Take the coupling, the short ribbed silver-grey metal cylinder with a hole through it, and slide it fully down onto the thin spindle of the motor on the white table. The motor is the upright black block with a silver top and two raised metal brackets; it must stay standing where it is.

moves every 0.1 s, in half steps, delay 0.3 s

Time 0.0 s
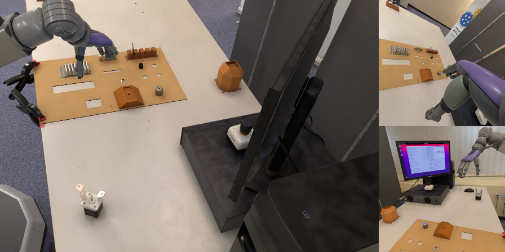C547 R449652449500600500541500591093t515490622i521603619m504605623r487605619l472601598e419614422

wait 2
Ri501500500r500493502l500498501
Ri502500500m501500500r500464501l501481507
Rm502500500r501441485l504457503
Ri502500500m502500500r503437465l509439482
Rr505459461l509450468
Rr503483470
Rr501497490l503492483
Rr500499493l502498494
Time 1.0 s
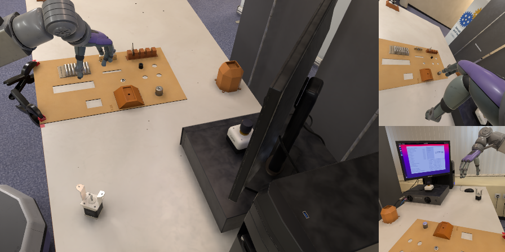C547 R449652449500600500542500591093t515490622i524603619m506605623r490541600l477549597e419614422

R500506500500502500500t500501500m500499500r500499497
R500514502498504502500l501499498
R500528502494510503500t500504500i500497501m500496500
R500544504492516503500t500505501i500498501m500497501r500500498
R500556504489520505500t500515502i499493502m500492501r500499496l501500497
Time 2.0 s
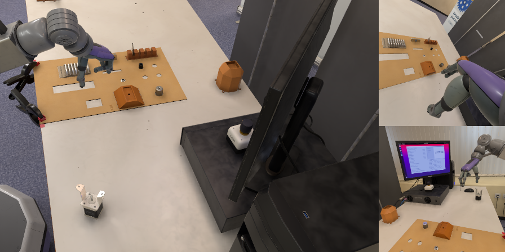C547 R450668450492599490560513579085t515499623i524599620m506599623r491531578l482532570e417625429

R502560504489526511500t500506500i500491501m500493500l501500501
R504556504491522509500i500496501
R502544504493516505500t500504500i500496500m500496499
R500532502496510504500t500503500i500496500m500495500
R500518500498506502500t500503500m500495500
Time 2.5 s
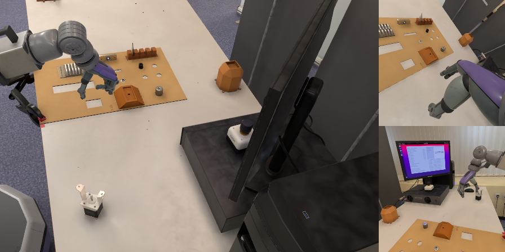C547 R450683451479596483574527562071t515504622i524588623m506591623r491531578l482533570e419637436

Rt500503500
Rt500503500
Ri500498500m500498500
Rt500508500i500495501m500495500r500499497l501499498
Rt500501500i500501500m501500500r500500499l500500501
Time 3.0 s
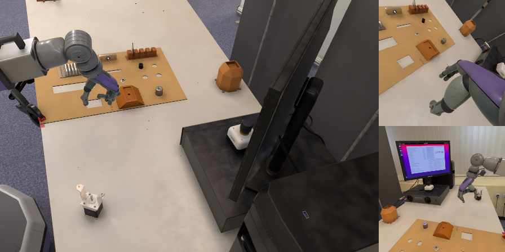C547 R450690451475595482578531555060t515510622i524584623m506585623r491531578l482532571e420641437

Ri500502500l500500501
R498498500m500502500r500500501
Rm500501500
hold
hold
R505500509
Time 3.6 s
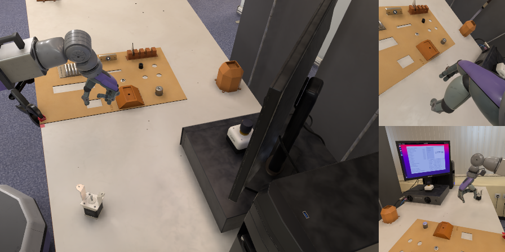C547 R450690451475595482578531555058t515511622i524584623m506584623r491531579l482532571e419641437

R512502517500502498500
R521506528502502498500
R530508537502504496500
R541508548505506494500
R548508561505508492500
R555506570505508490500
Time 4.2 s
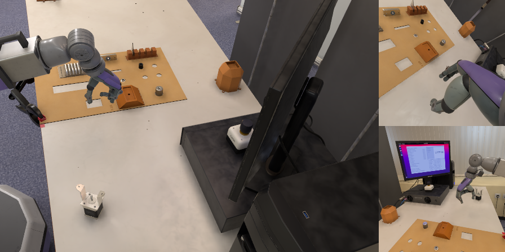C547 R455691456476596483579529554058t515511622i524584623m506584623r491531579l482532571e423641442

R561504574507510489500
R561502574507510487500
R561500576507510487500
R561498576507512487500
R561500574507512487500
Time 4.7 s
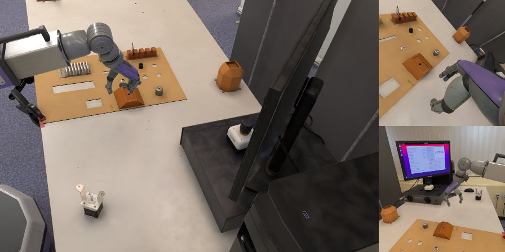C547 R469693473482598489584521549058t515511622i524584623m506584623r491531579l482532571e434644456

R561508576507510487500
R557516574507510487500
R552528565507510487500
R545540557505508488500
R532544541503506490500
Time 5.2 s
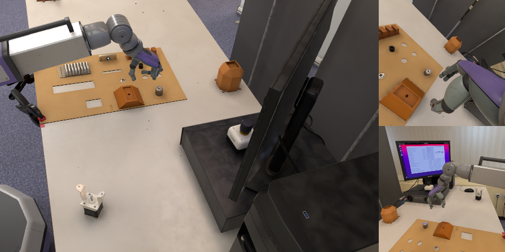C547 R486694494492600496591509541058t515511622i524584623m506584623r491531579l482532571e445647474

R521544526503506492500
R511532515
R505522507
R502510502
hold
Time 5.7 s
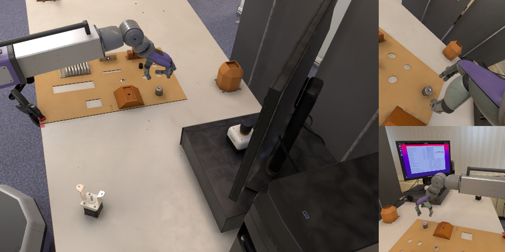C547 R496705506499600499593501536058t515511622i524584623m506584623r491531579l482532571e449658483

hold
hold
hold
R498506498t500501500i500499500m500499500
R498516500t500503500m500498500r500500499l501500500
R498526500t500509499i500496500m500495499r500499497l501500498
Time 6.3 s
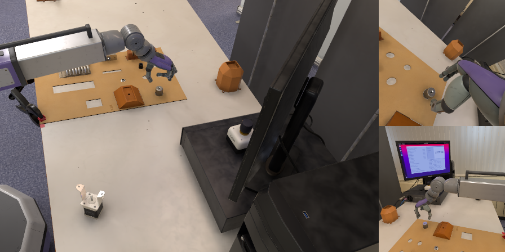C547 R496707507500600500594500535058t515511622i524584623m506584623r491531579l482532571e449659483

R498534500t500502500i500498500m500497500r500500499l501500500
R498540500t500502500i500496500m500496500
R498540500i500496500m500496501
R500530498t500501500m500496500
R500518498t500502500i500496500m500495500
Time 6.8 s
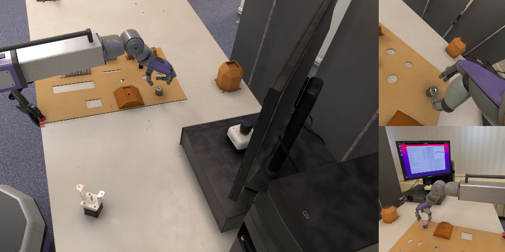C547 R496714507500600500594500535049t515516622i524581623m506580622r492531577l482532570e449666483

R498510500t500503500i500495500m500495500
R498502500i500495500m500495500
Rt500503500i500494500m500495500
Rt500503500i500494500m500495500
Rt500504500i500494500m500495500
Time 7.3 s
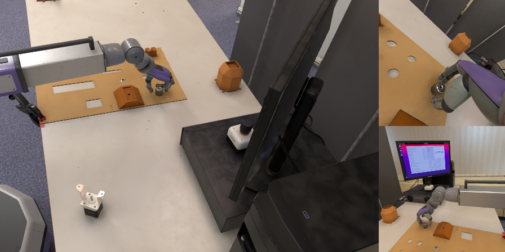C547 R496721507500600500594501535040t515518622i524574623m506573623r492531578l482532570e449671483

Rt499504500i500494500m500495500
Rt499504500i500494500m500495500
Rt500504500i500494499m500495500
Rt500505500i500494499m500500499
Rt500501500i500498500m500498500
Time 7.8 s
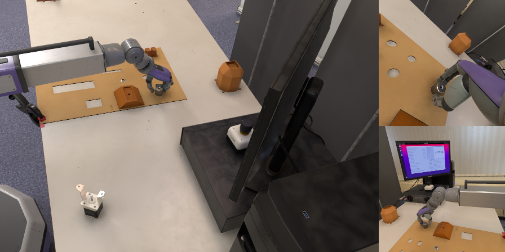C547 R496721507500600500594500535027t515523622i524565623m506566623r492531578l482532570e449671483

Rt501509498i499496499m500495498r500500498l500500499
Rt501514495i498492498m499491497r500499496l501499496
Rt501514496l502499496
R498488498500504500500t501514496i499491498r500499496l502500496
R498474498500508498500m500492497r500499496l502500496
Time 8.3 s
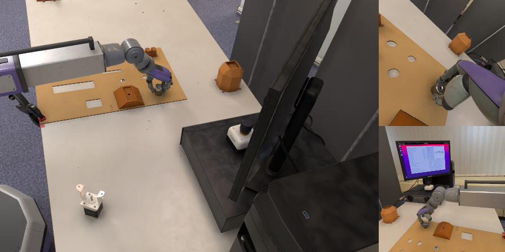C547 R496721507500600500594500535024t515525622i524564623m507565623r492531577l482532570e449671483

R497456494500512500500t501514496r500499496l501499496
R493440485500516500500t501515496m500492497r500499496l501499496
R489426471500524500500r500499496l501499496
R484422454500530500500m500491497r500499496
R482428440500534500500t502518495i498491498m500490497r500499496
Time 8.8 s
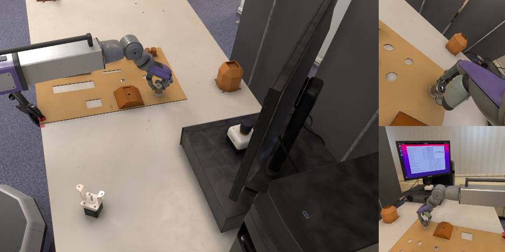C547 R496714506500600500596500529023t515526622i524563623m506564623r492530572l483530563e447664483

R479440430500534500500t502520493i498490497m500490496r500499496l500501499
R477452423498536500500r500500496l500501499
R477460423498536500500t502520494m499489496l500501499
R477468425500536500500r500500497l500501499
R476474423500536502500
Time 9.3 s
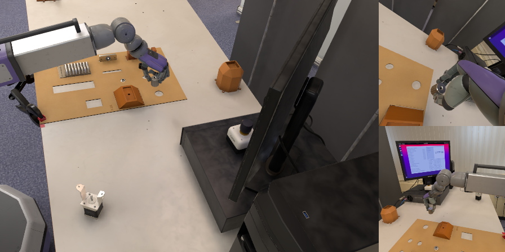C547 R491695489500600500600500496022t515526622i524562623m506564623r492528567l483530558e440649476

R477478425498536502500
R479480428498536502500r500501498
R477484427498538500500
R477488427498536500500
R479488428498536502500
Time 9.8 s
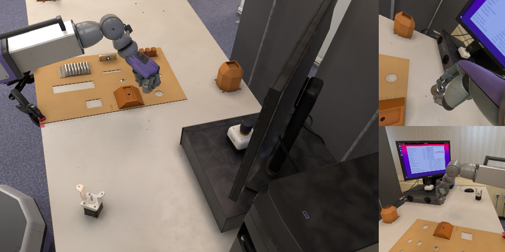C547 R485689471500600500594500467022t515526622i524562623m506563623r492528565l483531557e435643467

R479490430500536502500
R479492430500536500500
R479492430498536500500
R479494428498536502500
R479494430498536502500
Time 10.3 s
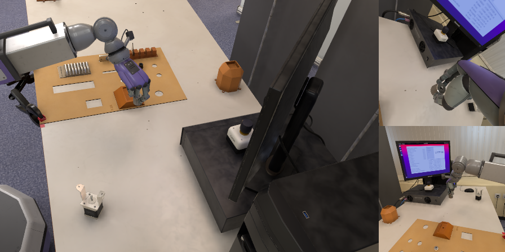C547 R480686452500600501578500437022t515526622i524562623m506563623r492529564l483531557e432641458

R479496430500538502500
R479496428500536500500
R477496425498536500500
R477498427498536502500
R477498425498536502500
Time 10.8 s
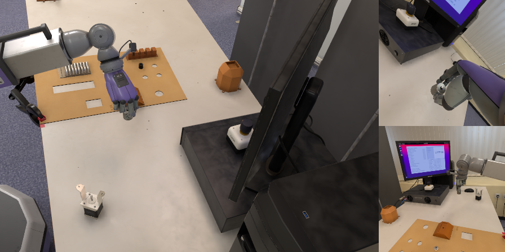C547 R474684433500600501552501415022t515526622i524562623m506563623r492529564l483531557e433640447

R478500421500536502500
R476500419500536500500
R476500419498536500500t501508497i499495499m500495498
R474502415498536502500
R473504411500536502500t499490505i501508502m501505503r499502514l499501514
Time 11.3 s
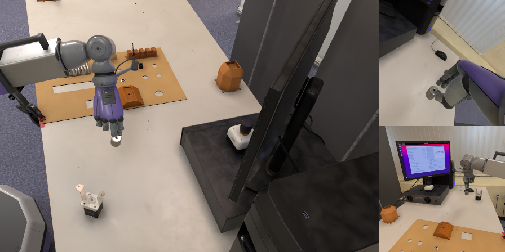C547 R467684410500600501518501402000t516543617i522554620m505553620r492529564l483531557e434640433

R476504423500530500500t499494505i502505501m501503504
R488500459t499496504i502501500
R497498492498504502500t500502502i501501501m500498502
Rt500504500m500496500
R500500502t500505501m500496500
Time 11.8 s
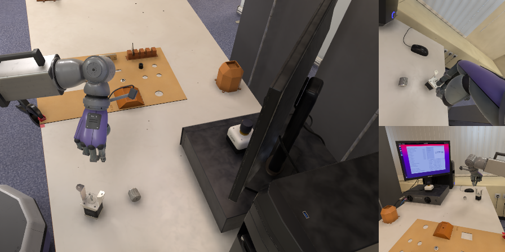C547 R461685390501600501491501400005t515537621i524558622m506556623r492531577l482532569e436641418

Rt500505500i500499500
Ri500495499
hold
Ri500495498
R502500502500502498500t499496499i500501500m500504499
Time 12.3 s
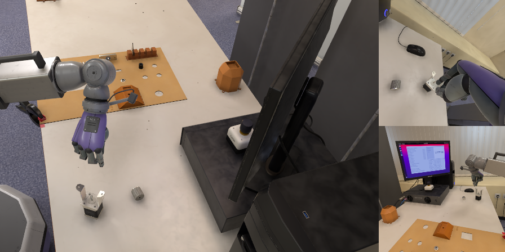C547 R461685390500600500490500400000t516542622i524558622m506552624r492531578l482532570e436641419

R507506507500506496500
R519508514499512492500
R530506523497520488500t500495500i500504501m500505500
R535504528497526486500t500495500i500505501m500505500
R535504528495528485500t500492500i500508501m500508500
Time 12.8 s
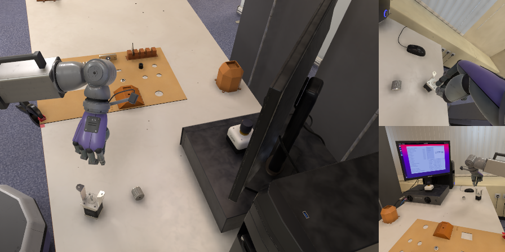C547 R463686391502600500487500401001t515540622i524556621m506555623r492531578l482532570e438642420

R532512523496528483500t500496500i500504501m500504500
R526522521494528483500t500494500i500505501m500505500
R518530518494530483500t500497500
R515534516493530485500t500494500i500505500m500506500
R513538513491528485500t500498500i500502500m500502500
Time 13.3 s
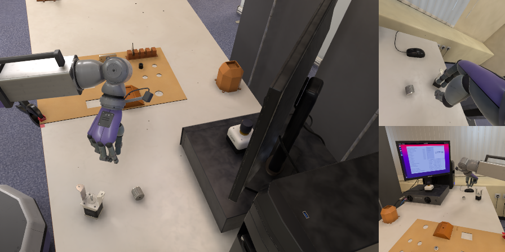C547 R473689398515599494463500407016t515532622i524563623m506563623r492531578l482532570e448646427

R513540511491528485500t500495500i500504500m500504500
R511542511491528487500t500498500m500502500
R511544511489528487500t500494500i500505500m500505500
R509542509491522489500t500498501i500502500m500502500
R505530507495514493500t500495501i500505500m500505500
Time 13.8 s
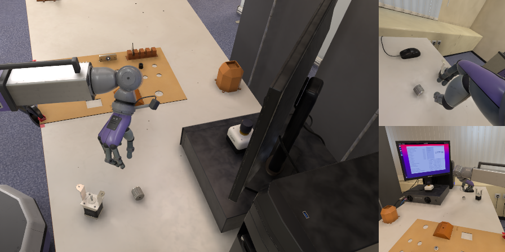C547 R477699401526595481439500421027t515527621i524568623m507569623r492531578l482532570e455657433

R502516504498508498500t500493500i500507500m500507500
R500506502t501490500i500510500m500510500
hold
R498498500500500500500
Rt500498500
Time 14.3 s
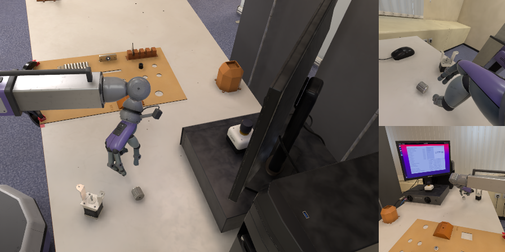C547 R479707402528591471428500431045t515518622i524578623m507578623r492531578l482532570e458664436

R500500498498502498500
R505502492496504498500
R509506487492508495500t500502500m500499500
R512510479489516491500t500507499i499498500m500497500r500500497l501500499
R515514475485520488500t500502500m500498500r500500499l500500501
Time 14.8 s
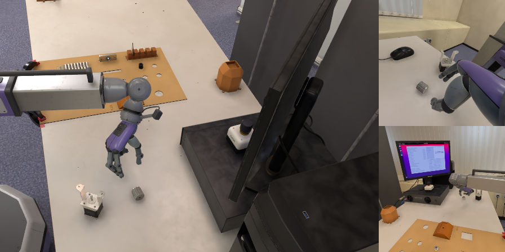C547 R480708402528591470427500432053t515513622i524582623m507582623r492531578l482532570e459665435

R517518474483522486500t500504500m500498500l501500500
R517526476483520488500t500497500i500501500r500500501l500501501
R517534476489512491500
R512538479494506495500t500503500i500498500m500497500r500500499l501500500
R505538486t500499500i501500500m500499500r499500500l500500501
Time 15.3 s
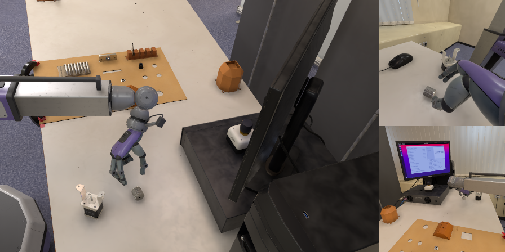C547 R484712395530583454417500445047t515517622i523580623m507580623r492531578l482532570e466673434

R503530494t500502500i500497500m500498500
R500522500t500502500i500499500m500497500r500500499l501500500
R498512502t501509499i499496500m500494499r501499496l501500497
Rt500501500i500498500m500501500r500500499l501500500
Rt500503500i500497500m500499500
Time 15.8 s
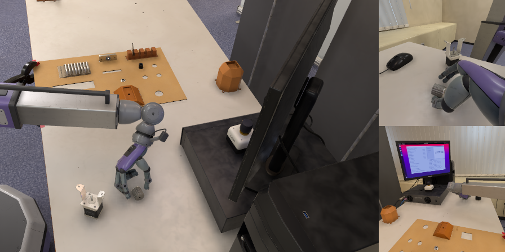C547 R486721391530581449414500448046t515517622i524579623m507577623r491531578l481532570e469682431

R500498500t499498501i500498500m500499501r500500502
Rt499503500i500494500m500496500
Rt500504500i500493500m500495500
Rt500505500i500493500m500495500
Rt500504500i500493500m500495500
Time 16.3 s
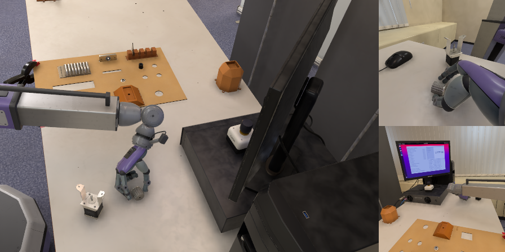C547 R486722391530581449414500448039t515521622i523575623m506574623r491531578l482532570e468683431

Rt500504500i500493500m500495500
Rt500504500m500495500
Rt500499500i500499500m500495500
Rt501506498i500495499m500498499r500500499
Rt501514496i499492499m499495498r500499496l501500498
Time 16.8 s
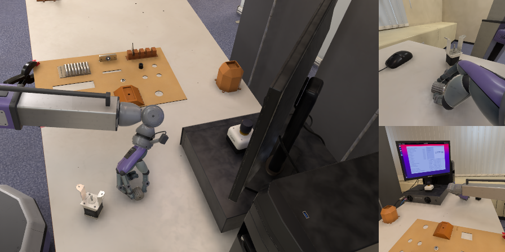C547 R486722391530581449414500448026t515525622i524566623m507567623r492531579l482532570e468683431

Rt502522493i499489498m499493497l501499496
Ri498489498m499492497r500499496l502499496
Rt502522493i498488497m500490496r500499496l502499496
Rr500499496l502500496
Rr500499496l501499496
